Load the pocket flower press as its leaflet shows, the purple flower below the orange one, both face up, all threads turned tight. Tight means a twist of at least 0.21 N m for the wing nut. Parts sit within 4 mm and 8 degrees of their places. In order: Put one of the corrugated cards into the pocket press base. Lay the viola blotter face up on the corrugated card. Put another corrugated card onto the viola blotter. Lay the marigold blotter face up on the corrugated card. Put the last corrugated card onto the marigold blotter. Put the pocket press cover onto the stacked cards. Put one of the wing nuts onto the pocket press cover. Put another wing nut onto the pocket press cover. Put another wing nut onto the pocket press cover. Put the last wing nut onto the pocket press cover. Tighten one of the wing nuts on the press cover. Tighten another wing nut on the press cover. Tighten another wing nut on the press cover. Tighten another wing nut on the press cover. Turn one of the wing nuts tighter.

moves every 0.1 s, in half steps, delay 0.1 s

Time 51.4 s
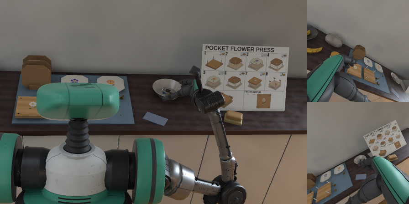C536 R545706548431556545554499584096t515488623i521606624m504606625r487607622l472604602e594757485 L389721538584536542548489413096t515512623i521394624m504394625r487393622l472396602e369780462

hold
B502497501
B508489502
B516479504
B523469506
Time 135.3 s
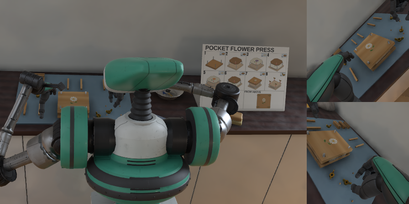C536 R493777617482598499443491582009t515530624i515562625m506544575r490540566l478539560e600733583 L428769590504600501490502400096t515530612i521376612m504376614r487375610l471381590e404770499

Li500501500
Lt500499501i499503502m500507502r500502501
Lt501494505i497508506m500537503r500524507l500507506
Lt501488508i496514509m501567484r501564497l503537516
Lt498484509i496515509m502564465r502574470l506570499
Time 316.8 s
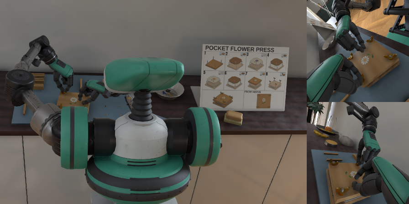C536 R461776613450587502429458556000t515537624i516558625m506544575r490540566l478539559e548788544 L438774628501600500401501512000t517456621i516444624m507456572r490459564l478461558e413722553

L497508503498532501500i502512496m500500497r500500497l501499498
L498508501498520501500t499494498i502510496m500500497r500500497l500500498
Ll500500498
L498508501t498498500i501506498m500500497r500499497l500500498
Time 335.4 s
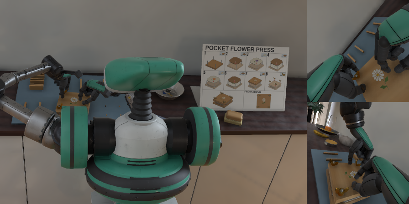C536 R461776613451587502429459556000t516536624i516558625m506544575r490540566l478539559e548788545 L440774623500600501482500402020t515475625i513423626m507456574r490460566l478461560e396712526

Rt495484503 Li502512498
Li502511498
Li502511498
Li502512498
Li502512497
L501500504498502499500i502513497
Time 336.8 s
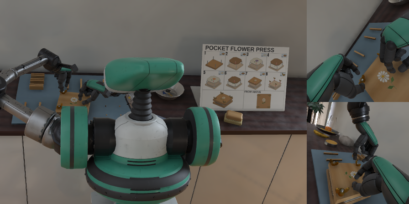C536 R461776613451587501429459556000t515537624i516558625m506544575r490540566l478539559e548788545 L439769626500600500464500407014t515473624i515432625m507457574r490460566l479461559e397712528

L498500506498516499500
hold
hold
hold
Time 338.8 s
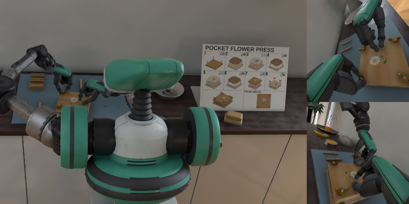C536 R461776613451587501429459556000t515536624i516558625m506544575r490540566l478539559e548788545 L438775629500600500410500457001t522464624i515439625m507456568r491460560l479460555e403720540

L502502499498538499500t494488496i502513496
L500502500498534499500t496492497i501509497r499499500
L499502502498522499500t498495498i501506498m500500501l500500501
Lt499494498i501507498r500500501
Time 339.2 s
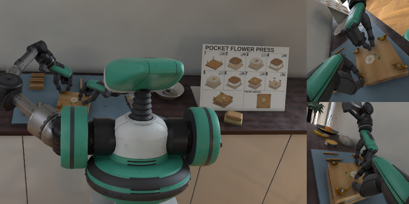C536 R461776613451587502429459556000t515536624i516558625m506544575r490540566l478539559e548788544 L438775628501600500402500479000t518463624i516440625m507456567r490459560l479459554e406721545

Rt495484503 Lt499492498i501508498
Lt499491497i501509497
L499502502500502500500t500490497i502510497r500500499
L499502502500514500500t500489496i502511496m500500499l500500499
L499502502500528500500t500488496i502512496r500499498
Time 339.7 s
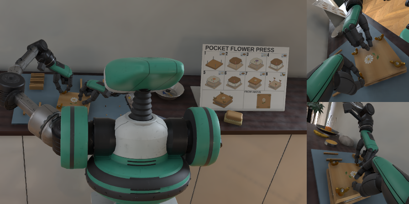C536 R461776613451587502429459556000t515537624i516558625m506544575r490540566l478539559e548788544 L438775628500600500401500483000t518463624i516440625m507456568r490459560l478459555e407721546

L499502502498534499500t499494498i501507498
L499502502498536499500t499496499i501506498r499500500
L499502502498536499500t496496499m500500501r500501501l501500501
L499502502500536500500
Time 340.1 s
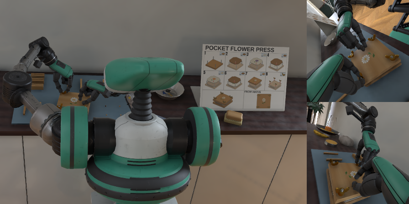C536 R461776613451587502429459556000t516537624i516558625m506544575r490540566l478539559e548788544 L438775628500600500400500506000t520463624i516440625m507456567r490458559l478459554e412722552

Rt494483503 L499502502500536500500r500500501
L499500502498534499500m500500501e541496532
L499500502498520499500
Lr500500501
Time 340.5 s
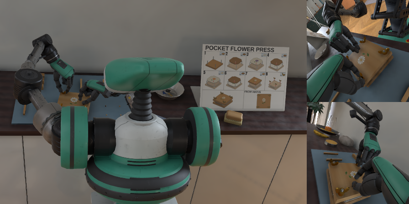C536 R461776613451587502429458556000t515537624i516558625m506544575r490540566l478539559e548788545 L438775628501600500406501533000t519463624i516440625m507456568r490459560l479459555e421723559

Rt495482502 L498502501500502500500
hold
Rt495482502
L499502502500498500500
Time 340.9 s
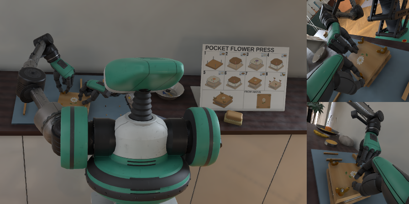C536 R461776613451587502429459556000t516537624i516558625m506544575r490540566l478539559e548788545 L438775628501600500406501535000t519463624i516440625m507456568r490459561l479460555e421723559

L498502499500486500500t497499499i501503499m500500502r500500501l500501501
Rt495482503 L498502499500472500500t496503500i500499500r500501503l501501503
L498500499500466500500t497510500i500494500m499500502r500501505l500501504
L498498499500466500500t497507501i499496501m499500502r500501503
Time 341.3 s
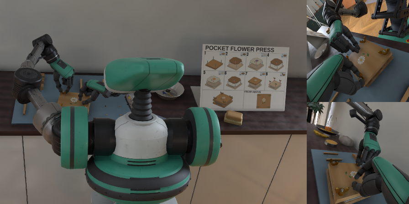C536 R461776613451587502429458556000t516537624i516558625m506544575r490540566l478539559e548788545 L438775628500600500403500524001t517464624i516440625m507457570r490459562l479460556e417722556

L499490502500478500500t499509501i499492501m500500502r500500502
Rt495481502 L499482504i500495500m500500502
L499476504t500503500m500500502
L499474502i500499500m500500502
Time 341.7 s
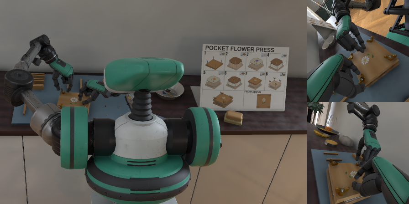C536 R461776613451587502429458556000t515537624i516558625m506544575r490540566l478539559e548788545 L438772628500600500400500508015t515474625i515432626m506457572r490460566l479461559e413721552

R499520502 L499482502
hold
hold
R499522502
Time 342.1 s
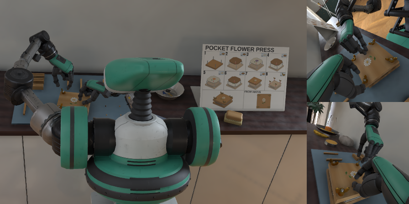C536 R461776613451587502429459556000t515536623i516558625m506544575r490540566l478539559e548788545 L438769628500600500400500509016t515475625i515430626m506457574r490460566l479461559e413720552

hold
L500498500500494500500
Rt494482503 L501494498500486500500
L498496499500478500500e480490476
Rt494483503 L500502500500470500500
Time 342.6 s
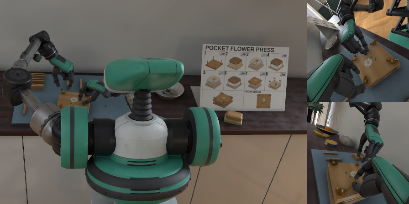C536 R461776613451587502429458556000t515537623i516558625m506544575r490540566l478539559e548788545 L438768627500600500400500504016t515475625i515430626m506457574r490460566l479461559e411719550

Rt495483503 L499502502501466498500
Rt495484503 L499502502501464498500
L498502501500464500500
L498504499500464500500e477490465
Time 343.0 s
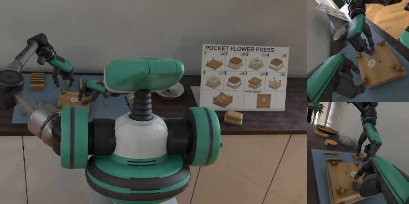C536 R461776613451587502429458556000t515537624i516558625m506544575r490540566l478539559e548788544 L438767627500600500403500476016t515475625i515430626m506457574r490460566l479461559e405718543

L500504500500464500500
L499502502500462500500
L499504502502462501500
L498504501502464501500
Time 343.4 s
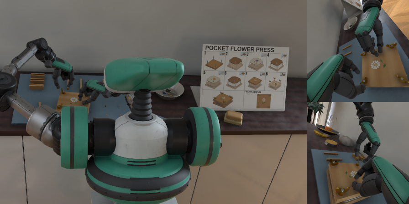C536 R461776613451587502429458556000t515537624i516558625m506544575r490540566l478539559e548788544 L438768627500600499411500454016t515475625i515430626m506457574r490460566l479461559e401717538

L498502501500464500500
L499502502500464500500
L499504502500464500500e491486479
L499502502502464501500
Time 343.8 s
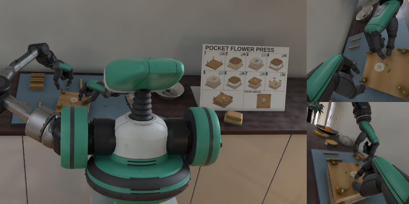C536 R461776613451587502429458556000t515537624i516558625m506544575r490540566l478539559e548788544 L438768627500600499427499431016t515475625i515431626m506457574r490460566l479461559e398716532

Rt495483503 L499502502502464501500
L498502501500464500500
L498502501500462500500
L499502502500464500500
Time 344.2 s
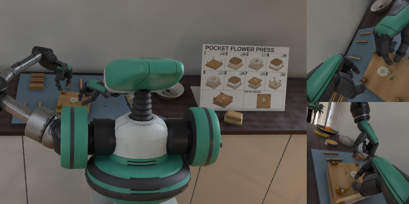C536 R461776613451587502429458556000t515537624i516558625m506544575r490540566l478539559e548788545 L438768627500600500448500414016t515475625i515431626m506457574r490460566l479461559e397713529

L499504502500464500500e499486496
Rt496483503 L499504504500466500500
L499502502500474500500
R499522504t496483503 L498504501500482500500
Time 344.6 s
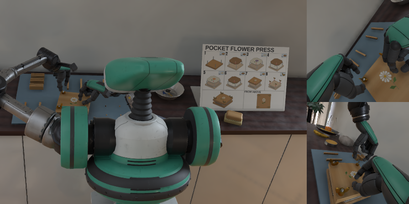C536 R461776613451587502429458556000t515537624i516558625m506544575r490540566l478539559e548788544 L438768627500600500473500404016t515475625i515431626m506457574r490460566l479461559e397711527

L497502503500490500500
hold
hold
Rt495482502 L506508491
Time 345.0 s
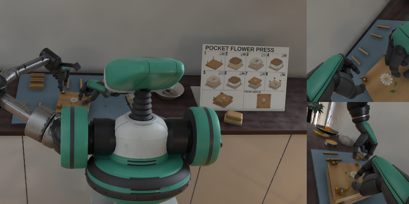C536 R461776613451587502429458556000t516537624i516558625m506544575r490540566l478539559e548788544 L438768627500600500482500402016t515475625i515431626m506457574r490460566l479461559e397710527

L513514483
L514518481
L511520482e498500491
L508522488
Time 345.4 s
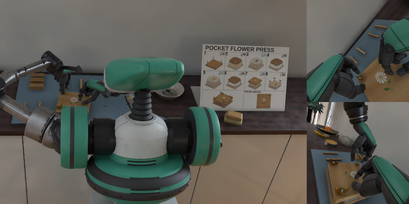C536 R461776613451587502429458556000t516537624i516558625m506544575r490540566l478539559e548788544 L440771624500600500481500402016t515475625i515431626m506457574r490460566l479461559e396711526

Rt494482503 L503522497
L500516500
hold
L499502502
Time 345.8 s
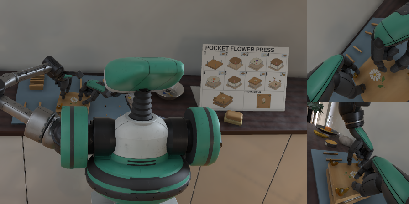C536 R461776613451587502429458556000t516537624i516558625m506544575r490540566l478539559e548788544 L441774622500600500481500402016t515475625i515431626m506457574r490460566l479461559e396711525

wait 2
L497502497
L496502493
L496502493
L496502493
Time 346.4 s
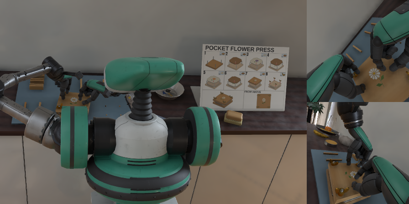C536 R461776613451587502429458556000t516537624i516558625m506544575r490540566l478539559e548788544 L441774621500600500481500402016t515475625i515430626m506457574r490460566l479461559e395712524

L494502492
L489502493i500503499
Rt494482502 L488504492
L487504494i499506499
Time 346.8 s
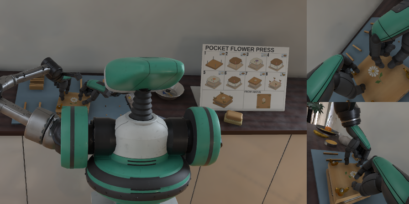C536 R461776613451587502429458556000t516537624i516558625m506544575r490540566l478539559e548788544 L441774619500600500481500402018t515475625i515427626m506457574r490460566l479461559e395712522

L484504498i499507499
L483504502i499508499
L482504504i500509498
L482502505
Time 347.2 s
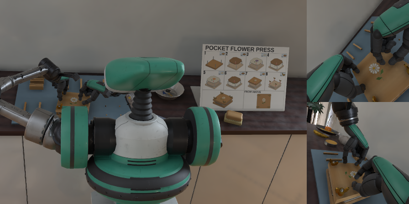C536 R461776613451587502429458556000t516537624i516558625m506544575r490540566l478539559e548788544 L439774618500600500481500402017t515475625i515428626m506457574r490460566l479461559e394713521

L500502500
L503502497i499507499
Li499502500
Li500497501
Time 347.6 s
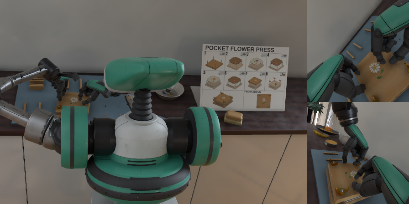C536 R461776613451587502429458556000t515536624i516558625m506544575r490540566l478539559e548788544 L438775618500600500481500402014t515475625i515436624m506457574r490460566l479461559e394713520

Li500496501
hold
L499500504i500498500
L499490504500498500500
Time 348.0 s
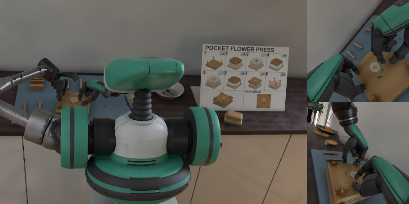C536 R461776613451587502429458556000t515536624i516558625m506544575r490540566l478539559e548788544 L438775618500600500481500402015t515475625i515432625m506457574r490460566l479461559e394713520

L500478508500496500500t500499500i499500500
L501476511500490500500i500501500
L501480513500482500500i500501500
L500488515500472500500
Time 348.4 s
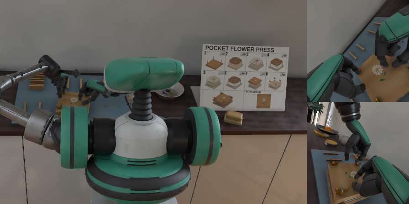C536 R461776613451587502429458556000t515536624i516558625m506544575r490540566l478539559e548788544 L438771619500600500485500401015t515474625i515432625m506457574r490460566l479461559e394712521

L498496516500466500500
L498500516499464502500
L499500518499464502500e515480527
L499500518502464501500e519478530
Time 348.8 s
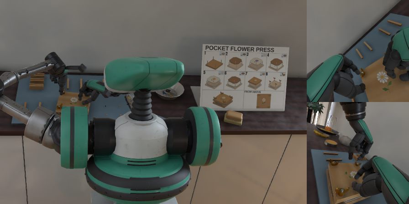C536 R461776613451587502429458556000t515536624i516558625m506544575r490540566l478539559e548788544 L438769622500600500509500400014t515474625i515432625m506457574r490460566l479461559e396710525

L499502518502462501500e517486529
L500500516500462500500e518490532
L500500516499464502500e522484533
L498500516499466502500
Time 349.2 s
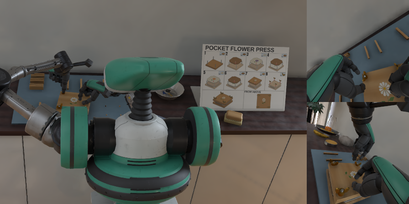C536 R461776613451587502429458556000t515536624i516558625m506544575r490540566l478539559e548788544 L438769625500600500536500407014t515474625i515432625m506457574r490460566l479461559e400707531

L498502516500468500500
L498502514500474500500
L499500510500482500500
L500500506
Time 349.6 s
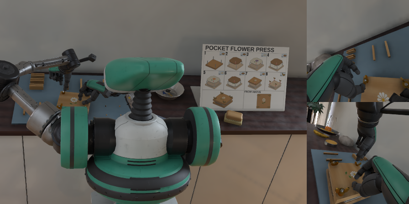C536 R461776613451587502429458556000t515537624i516558625m506544575r490540566l478539559e548788544 L438769628500600500558500418014t515474625i515432625m506457574r490460566l479461559e405704538

hold
hold
L500514500t500496500i500503500
L501524498t500496499i500503499
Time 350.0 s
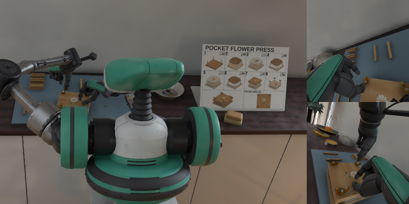C536 R461776613451587502429458556000t515537624i516558625m506544575r490540566l478539559e548788544 L438768628500600500559500420014t515474625i515432625m506457574r490460566l479461559e405704539

L501528498t501487497i501512497m500500498r500500498l500500499
L500524500t500500499i500501500m499500500r499500500l500500501
L499522502t501493499i501506499m500500499r500500499l500500499
L499520502500502500500t499504502i499496502m500500501r500500501l500500501
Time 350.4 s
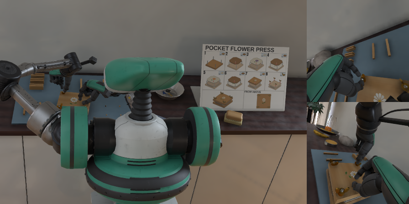C536 R461776613451587502429458556000t515537624i516558625m506544575r490540566l478539559e548788544 L439774628500600500559500420004t515467623i516439624m506457573r490460565l478461559e405706539

L499514502500514500500t500500501i500501501
L499506502498528499500t500499501i500501501e486502482
Rt494483503 L498502501498534499500t500499500i500502500
L498502501500536500500t501489497i502511496m500500499r500500498l501500498
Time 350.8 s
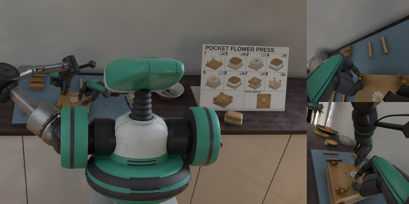C536 R461776613451587501429458556000t516536624i516558625m506544575r490540566l478539559e548788544 L439776628500600500551500414004t515467624i516438626m506457574r490460566l478461560e403707538

L499504502500536500500t502481493i503519492m500500497r500500497
L499502502498534499500i503519492r500500497l501500497
L499502502499536498500t500482493m500500497r500500497
L499502502501536498500t500481492i504520491m500500497r500500497l501500497e486504482
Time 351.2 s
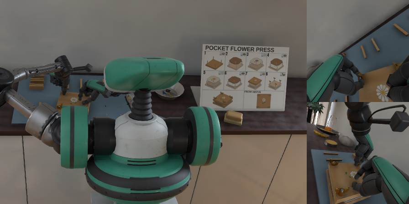C536 R461776613451587502429458556000t515537624i516558625m506544575r490540566l478539559e548787544 L438776628499600499523500403000t517464624i516440625m506456571r490460563l479461557e399710532

L499502502501536498500t499480492i504521491m500500497r500500497
L501502502498536499500m500500497r500500497l500500498
L501504502498536499500i503522491m500500497r500499497l500500498
L501504502500536500500i503521491m500500497l500499498
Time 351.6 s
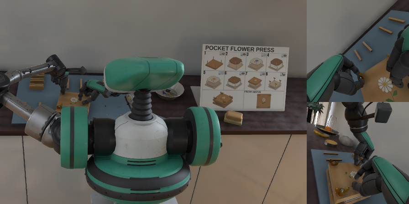C536 R461776613451587502429458556000t515537624i516558625m506544575r490540566l478539559e548788544 L438775628500600500500500400000t517463623i517440625m506456568r490460560l479461554e398710530

L501504502501536498500m500500497r500499498l500499498
L501504502499534498500t497486495i503517494r499499499
L501504502498522499500t495491497i502511496m500499499r499498499l500499499
Lt492496499i501507498m500500501r500499501l500499501
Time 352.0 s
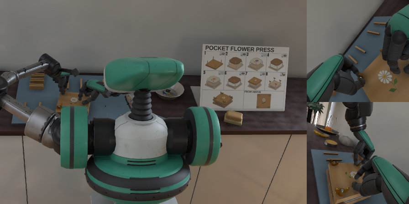C536 R461776613451587502429458556000t515536624i516558625m506544575r490540566l478539559e548788544 L438775628500600500475500403000t520463623i516440625m507456564r490459557l479460552e397712529

L504504501t492497499m500500503r500500503l500500502
Lt495495498i501506498m500500504l501501503
L504504501500504500500i501507498m500500503r500501502
L504504501498516499500r500500502
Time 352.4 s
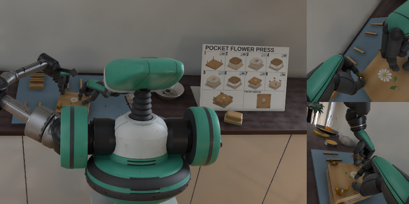C536 R461776613451587502429458556000t515537624i516558625m506544575r490540566l478539559e548788544 L438775628500600500472500404001t520464624i515439625m507456567r490458560l478460554e397713529

Rt495483502 L504504501498530499500t495495499m500500501r500500501l500500501
L504504501499536498500r500500501e502504507
L506504500499538498500m500500501
Rt495483502 L508504500498538499500t492495499i501509498
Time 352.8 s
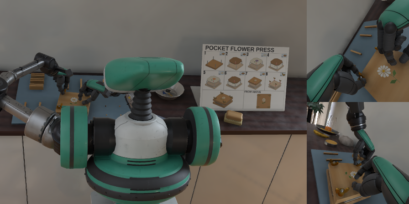C536 R461776613451587502429459556000t515536624i516558625m506544575r490540566l478539559e548788544 L437775628500600501453501411001t525463624i515439625m507456569r490459561l479460555e397714530

L509506498498540499500t491494498i502510497
L509506498498540499500t490493498i502511497m500500499r500500499
R499522502 L509506496496538499500t488492498i502513496l500500499
Rt495484503 L512506495496526499500t487492498i503514496m500500498r500499498l500500498
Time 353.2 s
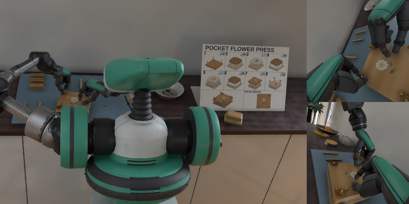C536 R461776613451587502429459556000t515535624i516558625m506544575r490540566l478539559e548788544 L437775629500600501435501424000t530461623i515439625m507456569r490459561l479460556e398716532

Rt495485503 L512506493t486491497i503515495m500500498r500499498l500499498
R499520502 Lt485490497i503516495m500500497r500499498
Lr500499497l500499498
Rt495485502 L511508489496506501500t484497500i502513496m500499498
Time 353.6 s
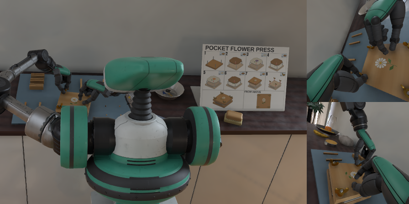C536 R461775613451587501428459556001t516535624i516558625m506544575r490540566l478539559e548787545 L437775630501600501429501430000t533455620i516441625m507456566r490458559l478459553e399717534

Rt495486502 L511508489498492501500t484498500i502511496m500499498l500499498
L514508487498478501500t484500501i502510497
R499520502 L511508489498472499500t484501501i501509497r499500499
L511508491498470499500t490502501i502508497e495484486
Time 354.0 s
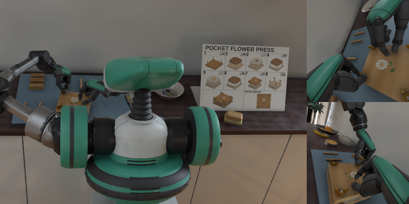C536 R461775613451587501428459556001t516535624i516558625m506544575r490540566l478539559e548787545 L437775629500600501436501423000t531455621i515440625m507455564r490457557l478458551e398716532

Rt495487502 L510508492498468499500t490505501i501505498m499500502r500501502l500501501
L510508494500468500500t490508502i500502499m499501506r501503504l501502505
L508506494499468502500t491516503i500494500m500501508r500502508
L505502495498470501500t491513503i500497500m500500504r500501507
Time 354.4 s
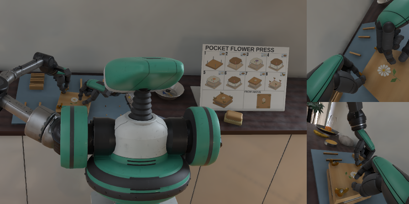C536 R461775613451587501428459556000t515535624i516558625m506544575r490540566l478539559e548787545 L438775629501600501457501410000t525458622i515440625m506456566r490459558l478459553e397713530

Rt495487502 L504492499498480499500t490517502i500492500m500500502l500500502
L504482501t491512500i500493500m500500502r500500502l500500502
Rt495487502 L504474501t496506500i500494500r500500501
L500474500t501499500m500500502l500500502
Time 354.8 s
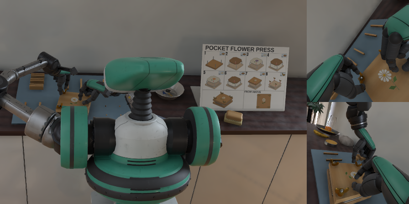C536 R461775613451587501428459556000t515536624i516558625m506544575r490540566l478539559e548787545 L439773628500600500471500404018t513477625i515430625m506456571r490460565l478460557e397711529

R499520502t495487502 L498484501i500501500m500500502
Li500502500
Lt501499500l501501501
R499522504t496487502 Li500502500
